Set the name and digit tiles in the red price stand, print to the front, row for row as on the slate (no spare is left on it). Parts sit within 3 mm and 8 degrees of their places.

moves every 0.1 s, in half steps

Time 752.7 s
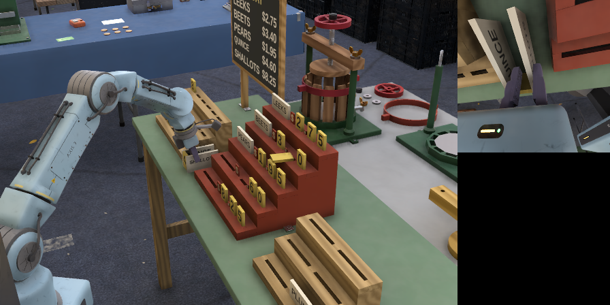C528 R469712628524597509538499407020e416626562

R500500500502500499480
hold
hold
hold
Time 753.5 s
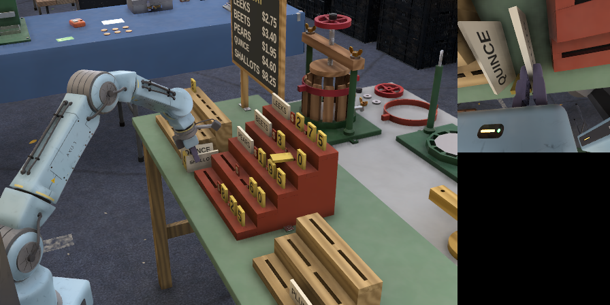C528 R469712628524596510538500407006e416625562

hold
hold
R501496497
R502490495
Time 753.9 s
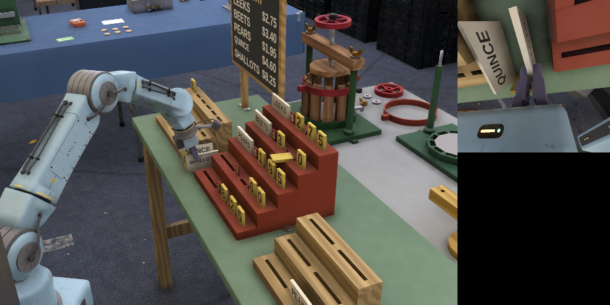C528 R469712628524596510538500407006e416625562

R502482495
R502472495
R501460497
R501450497
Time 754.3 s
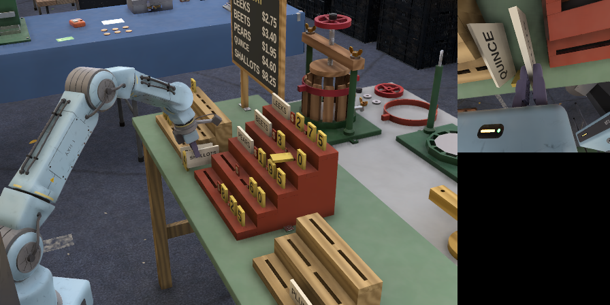C528 R470706627524596510538500407006e416622560

R500446500
R499446498498502501500
R493450492498510501500
R488454483500518500500
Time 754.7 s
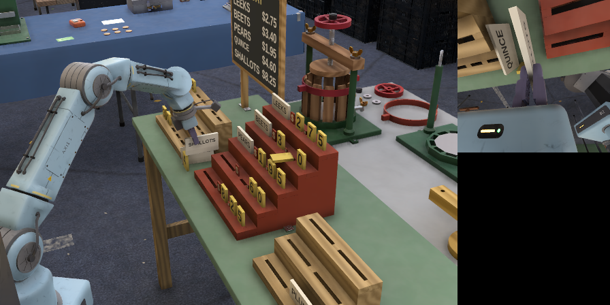C528 R469696626524597509536500407006e414618557

R481470477500528500500
R479490471500534500500e465482497
R485500474500536500500
R490500478500536500500
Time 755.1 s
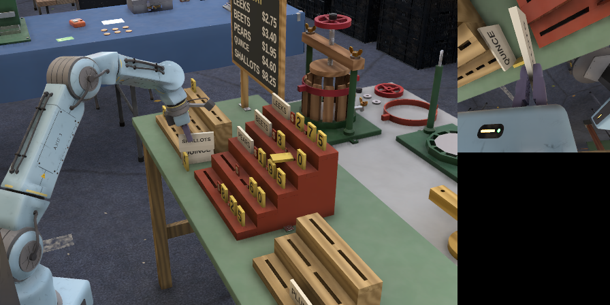C528 R465691620526597503512500401006e407614556

R500500483500538500500
R504502486500538500500
R506502487500536500500
R509502489500536500500
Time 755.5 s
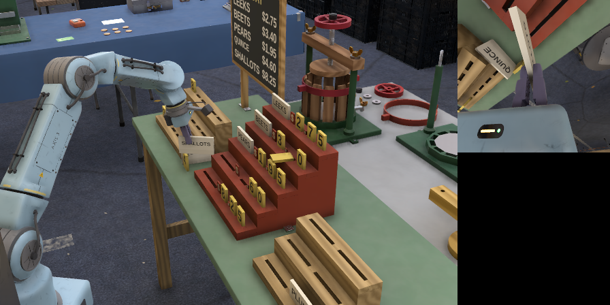C528 R466691617526597496483500401006e406615558

R509502489500538500500
R509504489498536501500
R509504489500536500500
R509506489500536500500
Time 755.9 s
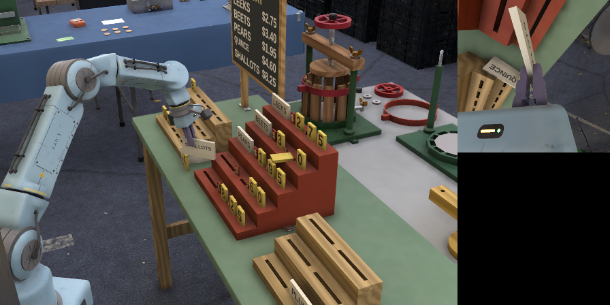C528 R468691615524597489460500408006e406618560

R509508490500536500500
R511508490500536500500
R513510489500538500500
R514510491500538500500
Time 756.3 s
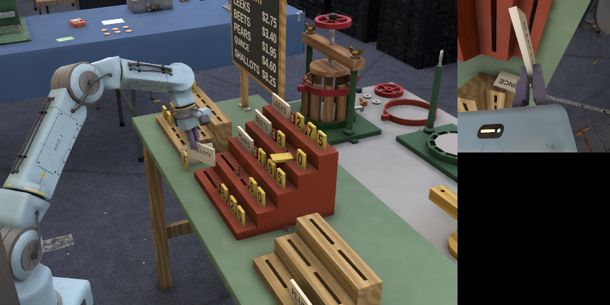C528 R470693612520597483436500423006e408622563

R514512491498538501500
R516514490498536501500e510528518
R518518492500536500500
R520522495500536500500
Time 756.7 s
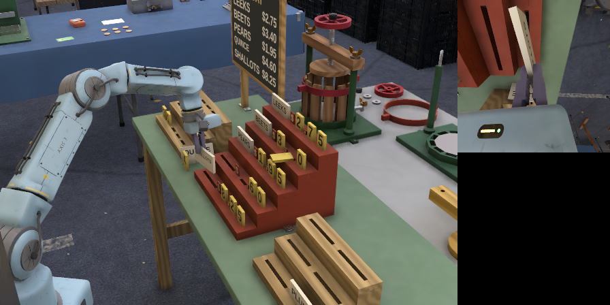C528 R474696610514596477415500447006e410627566

R520530495500530500500
R516534497500522500500
R508526497500512500500
R504516499
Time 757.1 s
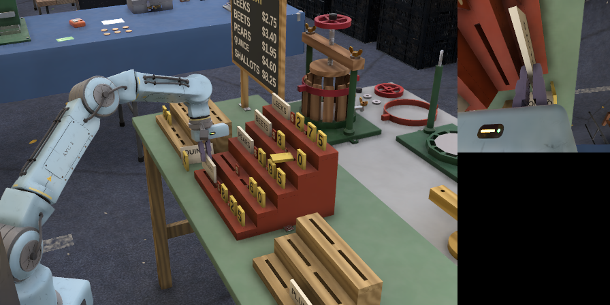C528 R477702610509596475407499462006e414633568

R500508500
hold
hold
hold
R500502500
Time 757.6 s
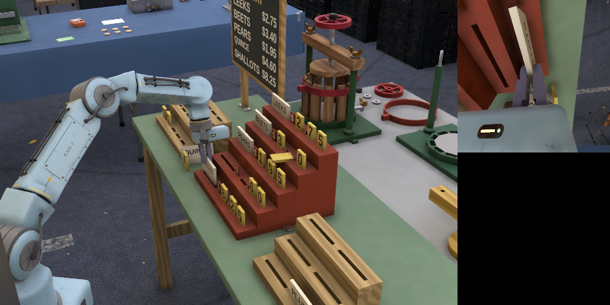C528 R477704610509596475407499463006e414633568

R502506499
R502510499
R503512501498498501500
R501512502
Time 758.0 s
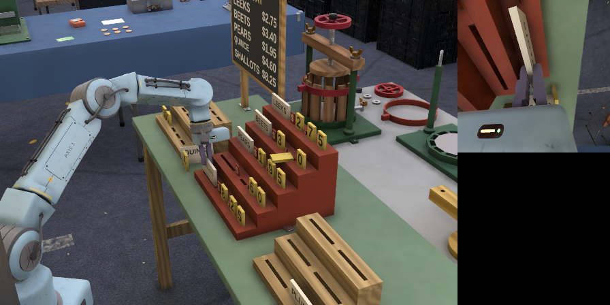C528 R477706610509596475407499462006e415635569

R500512500
R500510500
R500512500
R500512500
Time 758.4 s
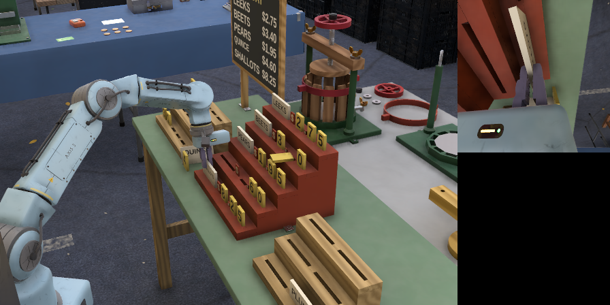C528 R477708610509596474408499462006e415636569

R500510500
R500508500
hold
hold
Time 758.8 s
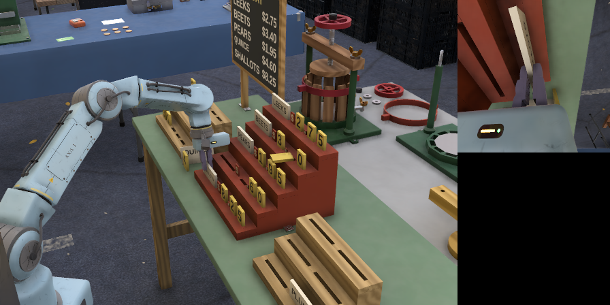C528 R477710610509596475408499462006e415636570

R500502500500500500510
R500502500500500500507
hold
hold
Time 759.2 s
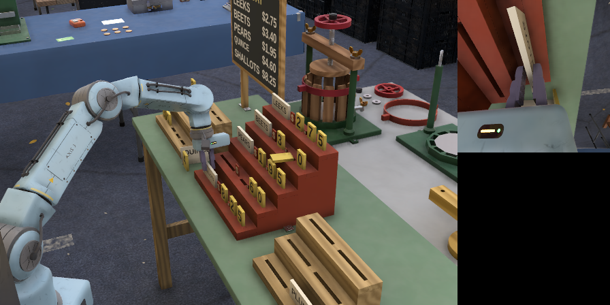C528 R477710610509596475407499462013e415636570

hold
hold
R497474499
R494452500
R490444508502500499500
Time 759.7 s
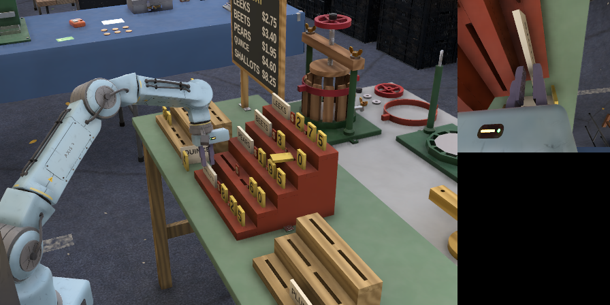C528 R477705610509596475408499462013e414634569

R486454522505500502500
R464474542515502506500
R440498559524502509507
R430514566527500512500
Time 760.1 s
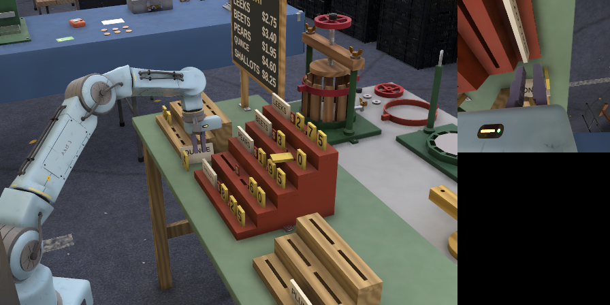C528 R469699618506599485407500463013e412630567

R437520564525502511500e477498508
R458526550517502507500
R474528536510500505500
R491522518
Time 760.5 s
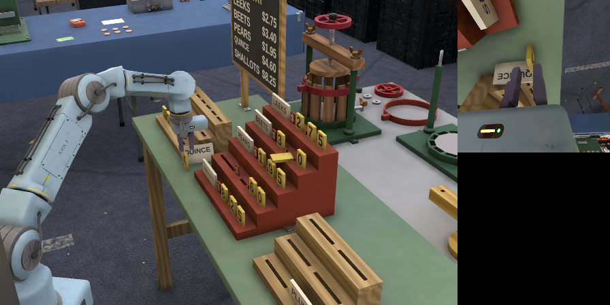C528 R459704629500600498407499463020e408631569

R498514505
hold
hold
hold
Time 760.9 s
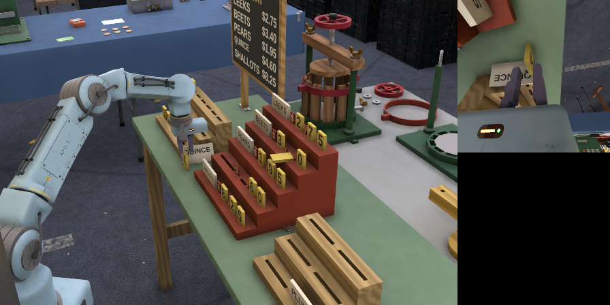C528 R458706630499600499407499463020e409632570

R501512504502502499500
R501524508502504499500
R503528508
R506522504
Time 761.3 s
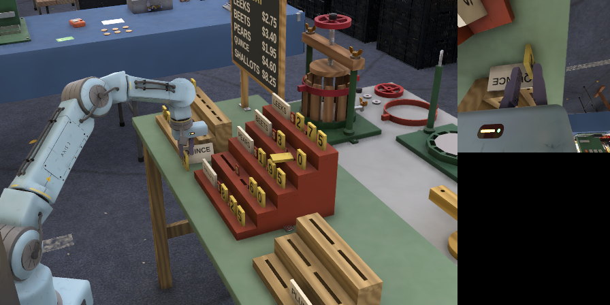C528 R459710631499600499406499465020e409634571

R505512502
hold
R500500500
R500500500500500500480
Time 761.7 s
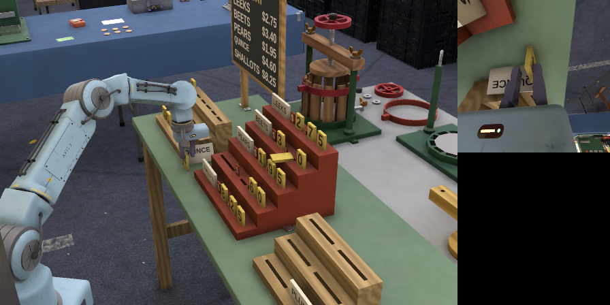C528 R459712631499600500406499465020e410636571

hold
hold
hold
hold
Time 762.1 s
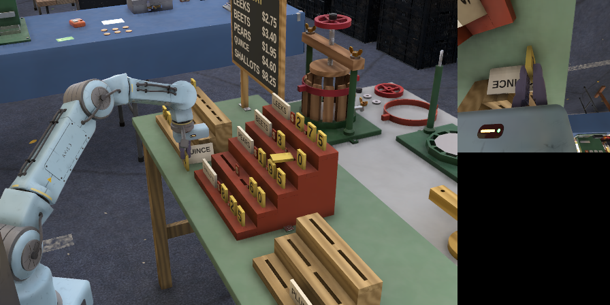C528 R459712631499600500406499465006e410636571

hold
hold
hold
R501494496
R504488492
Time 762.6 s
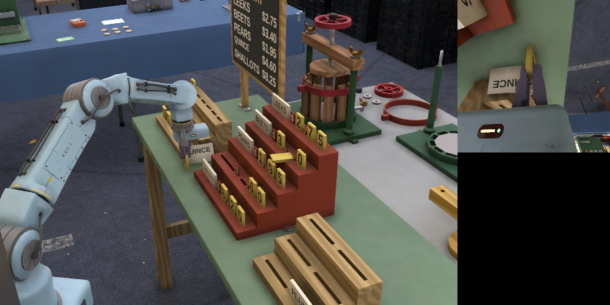C528 R459711631499600500406499465006e410635571

R504476488
R506464485
R507446483
R509438478
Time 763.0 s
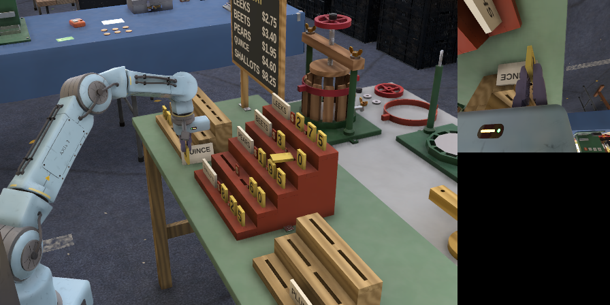C528 R461702627499600500406499465006e410630568

R520432455
R534436431
R550448417
R558464417500498500500e518464460
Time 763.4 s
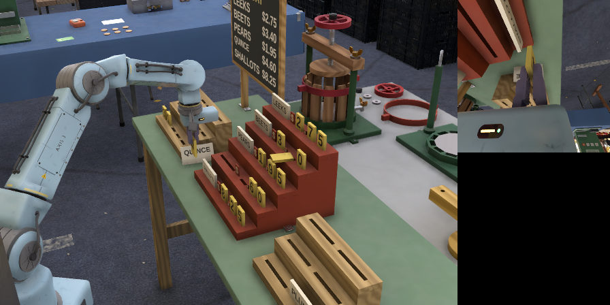C528 R469689613500600500406500465006e411619559

R565478418
R569486419
R575490417
R575492422498498501500
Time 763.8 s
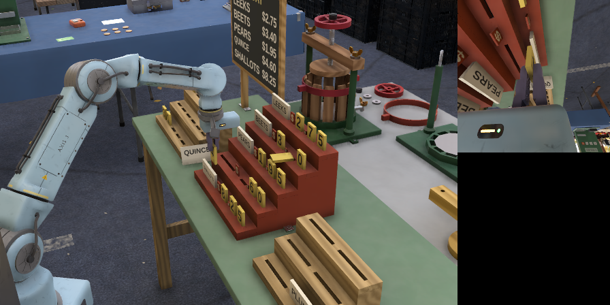C528 R485686595499600500407499464006e418615551

R579498428
R582506438
R570520459
R552532480
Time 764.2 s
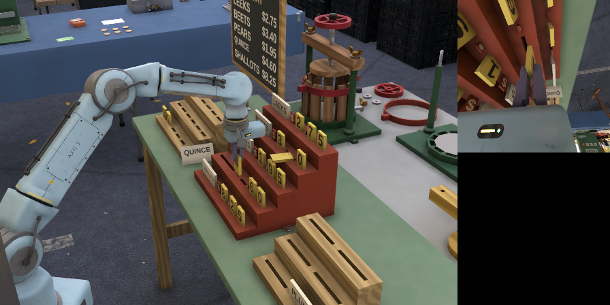C528 R500688584499600499407499463006e430619546

R527528497
R508516499
R500508500
hold
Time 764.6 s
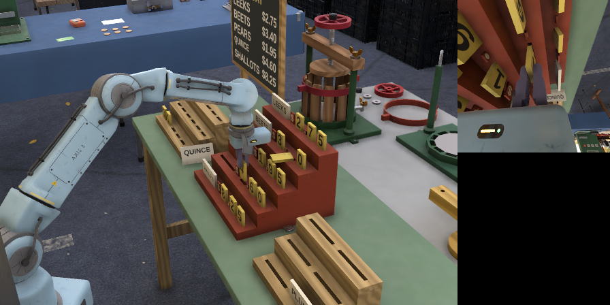C528 R503692583499600499407499463006e433622547

hold
hold
hold
R501504502500498500500
R501508502
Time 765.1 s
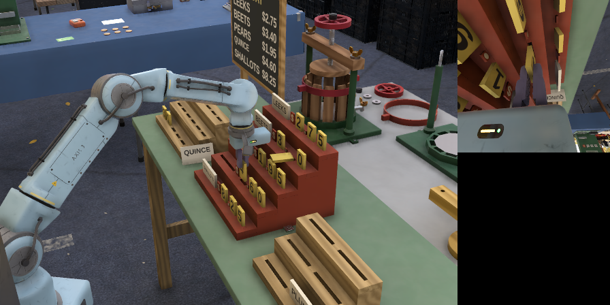C528 R503693584499600499407499462006e433622547

R501512502
R501512502
R501510502502498499500
R500510500
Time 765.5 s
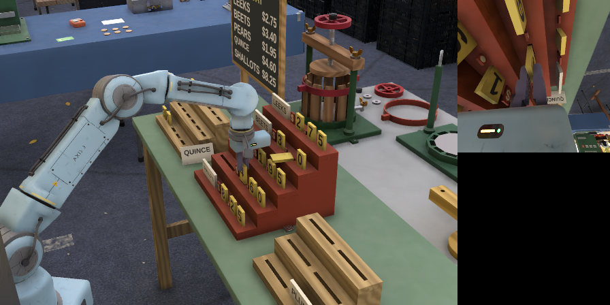C528 R503695584499600500408499461006e434623547

R500510500500500500500
R500512500
R500512500
R498512501
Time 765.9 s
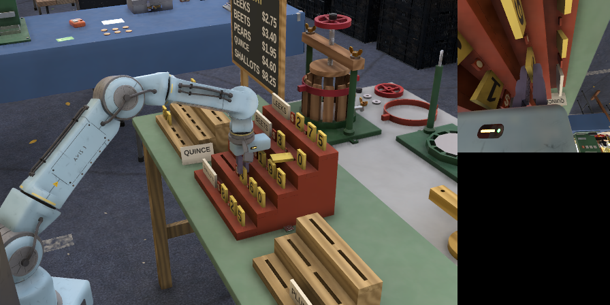C528 R503698584499600499408499462006e434624548

R500508500
hold
R500500500
hold
R500500500500500500510
R500500500500500500507
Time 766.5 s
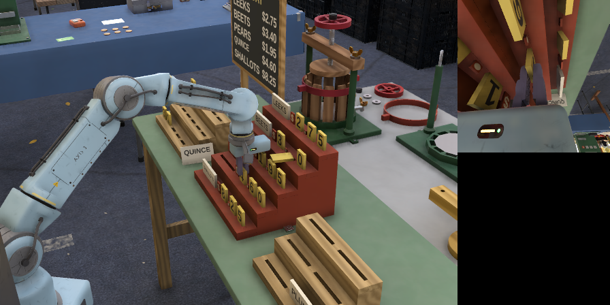C528 R503698584499600499408499462006e434624548

hold
hold
hold
hold
R497480499
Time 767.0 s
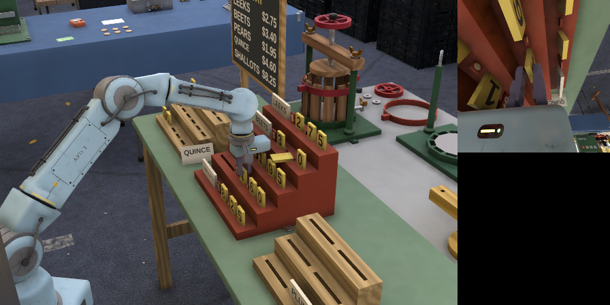C528 R503698584499600499408499462013e434624548

R494460502e487488498
R489450517500492500500e484490503
R483456536500484500500
R476476546499476498500
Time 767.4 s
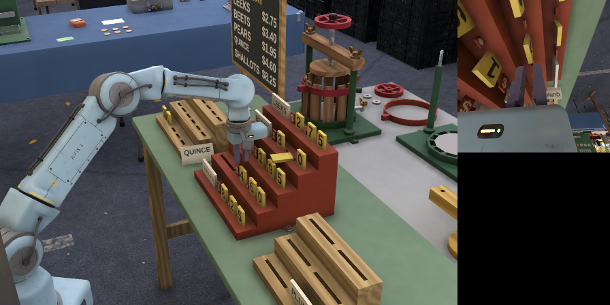C528 R501689587499600499410499456013e431622548

R469498551499466498524
R466510548499462498500
R467512541499462498500
R467512541499462498500
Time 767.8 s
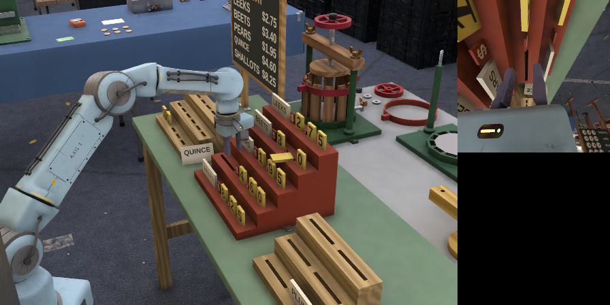C528 R494690598501600499425500434037e428622551

R469512540499462498500
R467512541499462498500
R467512539499464498500
R467512541499462498500
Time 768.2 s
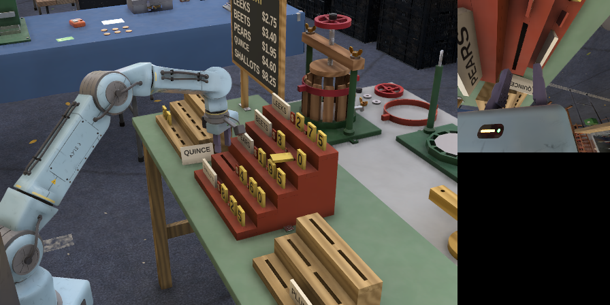C528 R487692605503600499444501417037e425623554

R467512541499462498500
R466512541499462496500
R467512541499462496500
R468512543499462498500
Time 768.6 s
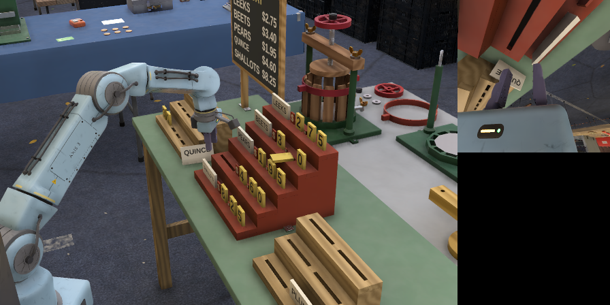C528 R479695615505600499474501403037e423624557

R467514545499464498500
R466516548499462496500
R466514550499462496500
R466516556499462498500
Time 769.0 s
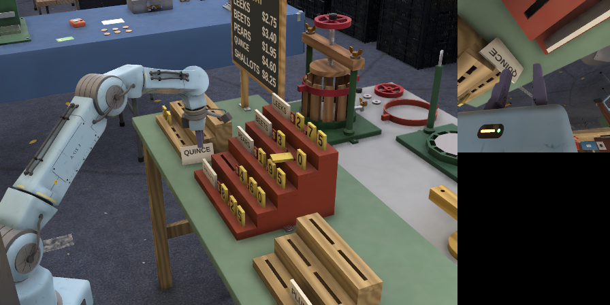C528 R472698626508600500502500400037e421628561

R465520559499464498500
R472524554499468498500
R478524546499476498500
R489522529500486500500
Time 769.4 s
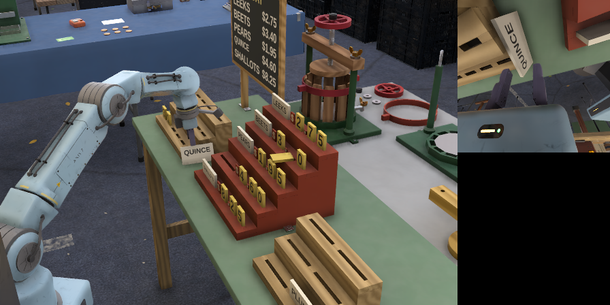C528 R466703637509600501526499403037e420636568

R497516510
R502508499
hold
hold
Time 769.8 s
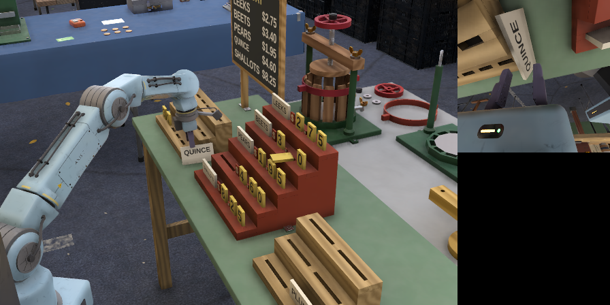C528 R465705638508600502528499404037e420638569

hold
R500506500
R499514503
R499520503
R501518502
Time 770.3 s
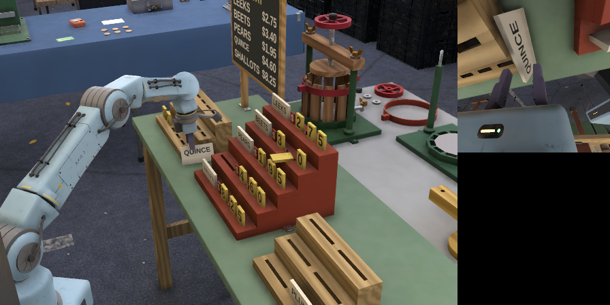C528 R465708639508600502528499404037e420639569

R500518500
R500516500
hold
hold
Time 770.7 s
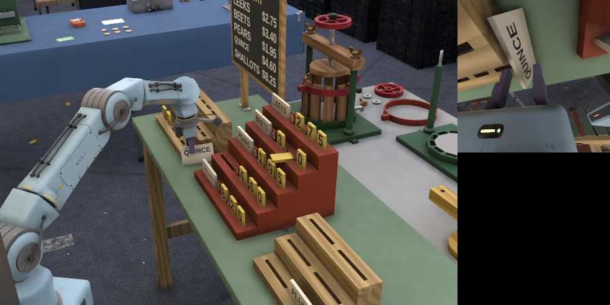C528 R465711639508600502528499404037e420640569

R500500500500500500490
hold
hold
hold
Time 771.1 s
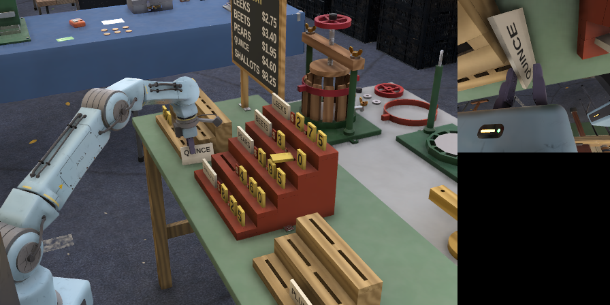C528 R465711639508600502528499404027e420640569

R500500500500500500493
hold
hold
hold
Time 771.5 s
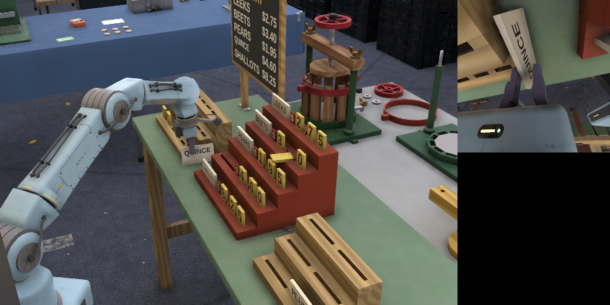C528 R465711639508600502528499404020e420640569

R502500499500500500492
hold
R500500500
hold
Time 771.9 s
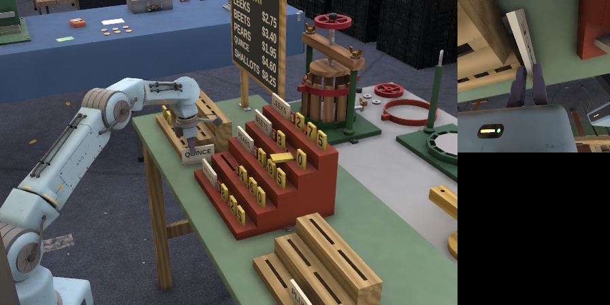C528 R465711639508600502528499404012e420640569

R500500500500500500488
hold
hold
hold
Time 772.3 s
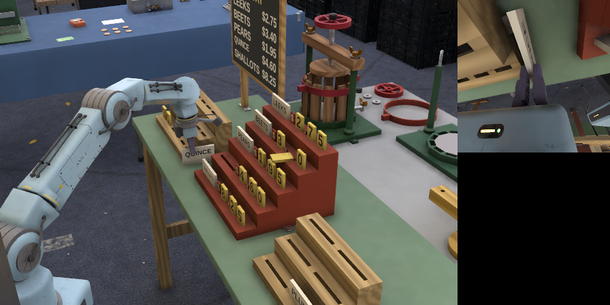C528 R465711639508600502528499404007e421640569

hold
hold
R501480497e489490498
R502458493501502497500e488478496
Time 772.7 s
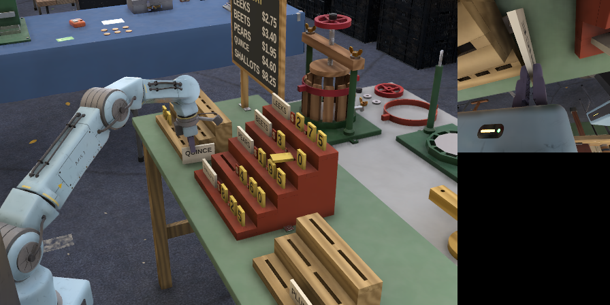C528 R465708638508600502528499404006e420640569

R501440491502508499500
R506436485500516500500
R509440478498526501500
R511446471500534500500
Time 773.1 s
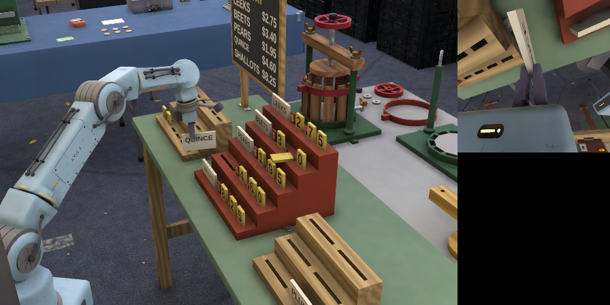C528 R466697635509600501516499401006e418634567

R514458472500538500500
R516468473500538500500
R516480478500538500500
R518484479500538500500
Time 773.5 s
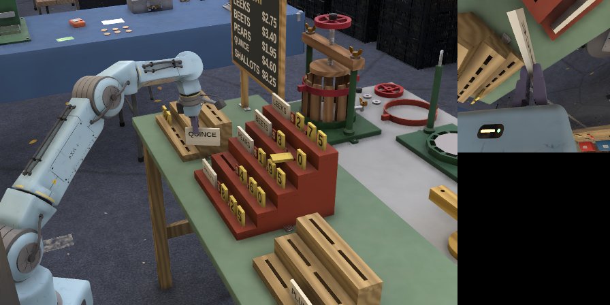C528 R470689629509600499484500401006e418630564

R517488482498538501500
R519492483500538500500
R518494483500538500500
R519494483500538500500
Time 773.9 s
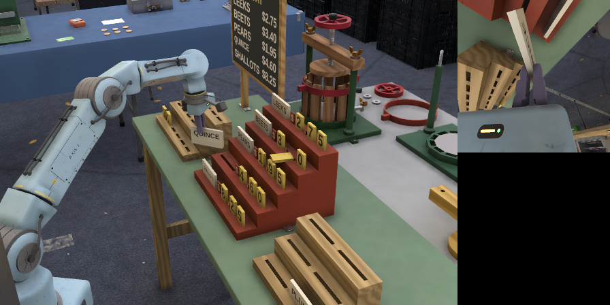C528 R474687625508600496456500410006e419630563

R521496482500538500500
R521496482500538500500
R522498484500538500500
R524498483500538500500
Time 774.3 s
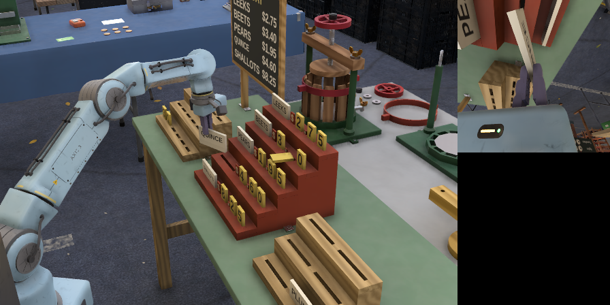C528 R478686622506600494435500424006e422631563

R525500481500538500500
R527500480500538500500
R531504481498538501500
R533508480498536501500
